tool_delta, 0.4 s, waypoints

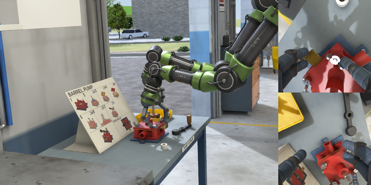R 56 396 1805, 17 97 -17, 69 -24 -69, 62, tips 0 -41 145, 12 38 147, -12 39 146. L 59 457 1621, 24 97 5, -94 24 -24, 55, tips 0 36 146, 12 -36 147, -12 -36 146. Camera 546, -1 19 98, 100 6 0

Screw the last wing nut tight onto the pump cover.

R502499500500500500501t500500500i500500500m500500500 L482470507500500500503t500502500i500500500m500500500
